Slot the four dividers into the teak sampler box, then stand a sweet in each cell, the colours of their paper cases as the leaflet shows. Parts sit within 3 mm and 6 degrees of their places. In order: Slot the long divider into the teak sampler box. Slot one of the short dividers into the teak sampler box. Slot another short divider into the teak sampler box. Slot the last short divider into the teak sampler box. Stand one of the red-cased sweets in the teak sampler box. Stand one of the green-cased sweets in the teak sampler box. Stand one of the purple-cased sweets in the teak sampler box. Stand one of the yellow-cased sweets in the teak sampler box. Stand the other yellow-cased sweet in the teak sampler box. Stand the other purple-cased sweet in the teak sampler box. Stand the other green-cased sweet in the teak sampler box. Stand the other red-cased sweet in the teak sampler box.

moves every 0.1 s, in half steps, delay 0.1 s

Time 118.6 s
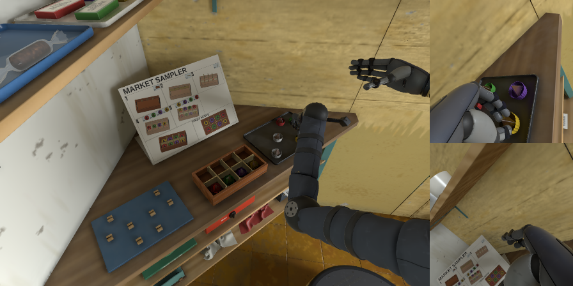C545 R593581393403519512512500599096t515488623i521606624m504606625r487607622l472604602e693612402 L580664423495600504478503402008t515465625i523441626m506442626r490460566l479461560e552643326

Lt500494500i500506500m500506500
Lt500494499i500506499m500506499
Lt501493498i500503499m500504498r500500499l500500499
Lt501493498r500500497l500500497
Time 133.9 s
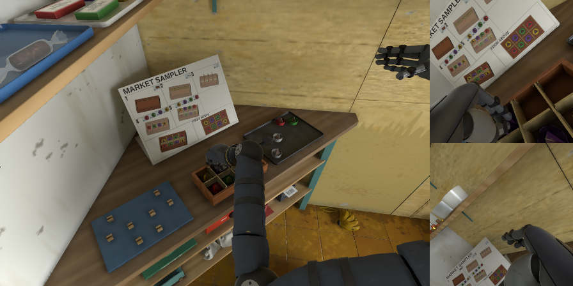C545 R601569383403519512512500599096t515488623i521606624m504606625r487607622l472604602e688602405 L498660381485599506559514421000t514460624i524447626m507446625r490459561l478460555e517628278

L500496500t500506500i500492500m500494500r500500502l500500502
L500494500i500495500m500496500l501501503
L501488502t501503500r500500503
L506470505500502500500l501501503
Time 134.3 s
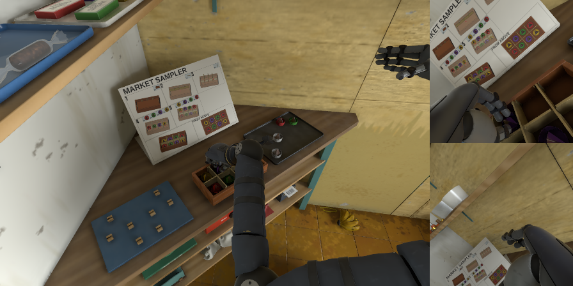C545 R601569383403519512512500599096t515488623i521606624m504606625r487607622l472604602e688602405 L498659381485599506559514421011t514466624i524439626m507439625r490459562l478460556e517627278

L517456512500506500500r500500502l500500502e492484516
L535458529499512498500r500500502
L550470545497518500500
L567480560497526500500r500501501
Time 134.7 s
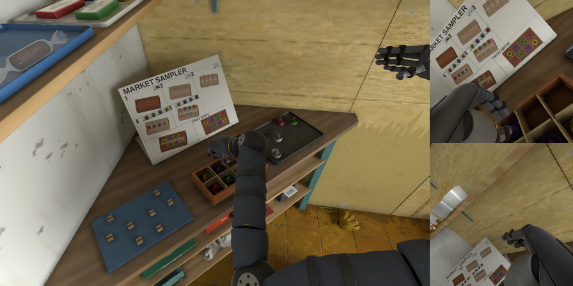C545 R601569383403519512512500599096t515488623i521606624m504606625r487607622l472604602e688602405 L504650385486599506554513417013t515467624i524439626m507439625r490459565l479461559e516626285

L577488570497528500500
L584494572499530498500
L584498572498530497500
L582498573496530498500
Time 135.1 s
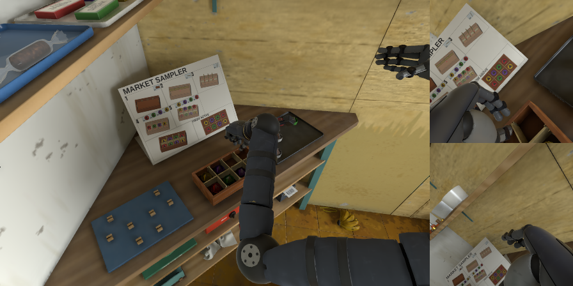C545 R601569383403519512512500599096t515488623i521606624m504606625r487607622l472604602e688602405 L518648398488599507538511408013t515467624i524439626m507439625r490460566l479461559e519627296

L582500573497530500500
L584500572499528498500
L584500572499528498500
L584498572499530498500e540486571
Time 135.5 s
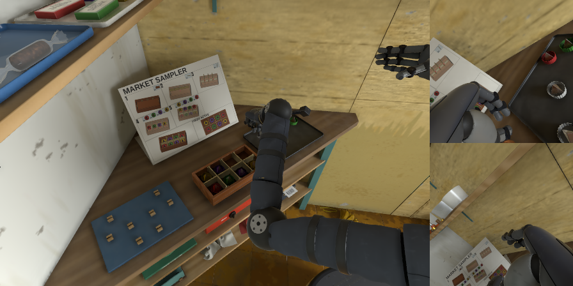C545 R601569383403519512512500599096t515488623i521606624m504606625r487607622l472604602e688602405 L536648414490599507517508402013t515467624i524439626m507439625r490460566l479461559e526628313

L584498572499530498500e541480569
L582500573499528498500
L582500573499528498500
L582502570497530500500
